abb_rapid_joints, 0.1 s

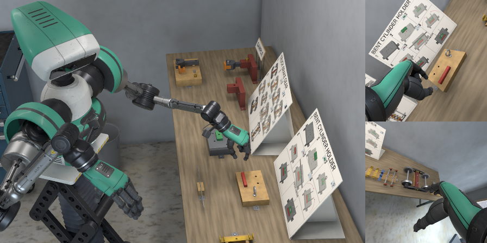R joints 52 78 -6 104 81 -101 15, 407 -436 487, 0 0 -100, 100 0 0, 96, tips 15 -12 123, 21 106 124, 4 106 125, -13 107 122, -28 104 102. L joints 18 40 -19 101 26 -65 18, 537 294 109, 8 8 -99, -99 7 -7, 14, tips 15 -26 125, 15 -67 126, 6 -44 75, -10 -40 66, -21 -39 60. Torso joints 385. Base. Camera 937 -1314 1425, -30 77 -57, 94 34 -4
T_ROB_R: MoveAbsJ [52.4,78.1,-6.0,103.7,80.8,-101.2,14.9], vmax, fine, tool0;
T_ROB_R: g_MoveTo 96.0;
T_ROB_R: Set_thumb [14.9,-12.0,123.1];
T_ROB_R: Set_index [21.1,105.6,124.2];
T_ROB_R: Set_middle [3.9,106.3,125.3];
T_ROB_R: Set_ring [-12.5,106.7,121.6];
T_ROB_R: Set_little [-28.2,104.4,102.2];
T_ROB_L: MoveAbsJ [17.8,39.6,-18.6,100.7,26.2,-64.6,18.1], vmax, fine, tool0;
T_ROB_L: g_MoveTo 14.0;
T_ROB_L: Set_thumb [14.8,-26.3,124.7];
T_ROB_L: Set_index [15.0,-66.8,125.6];
T_ROB_L: Set_middle [6.4,-43.7,74.5];
T_ROB_L: Set_ring [-10.1,-40.0,66.5];
T_ROB_L: Set_little [-21.1,-38.9,59.9];
Set_torso [385.2];
Set_base [0.0,0.0,0.0];

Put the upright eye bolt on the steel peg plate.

T_ROB_R: MoveAbsJ [52.4,78.1,-6.0,103.6,80.8,-101.2,14.9], vmax, fine, tool0;
T_ROB_L: MoveAbsJ [23.7,31.6,-21.7,96.3,16.5,-71.0,27.9], vmax, fine, tool0;
T_ROB_L: Set_thumb [14.7,-26.2,124.9];
T_ROB_L: Set_index [14.8,-67.3,125.6];
T_ROB_L: Set_middle [6.4,-43.6,74.6];
T_ROB_L: Set_ring [-10.2,-40.0,66.5];
T_ROB_L: Set_little [-21.5,-38.9,60.2];
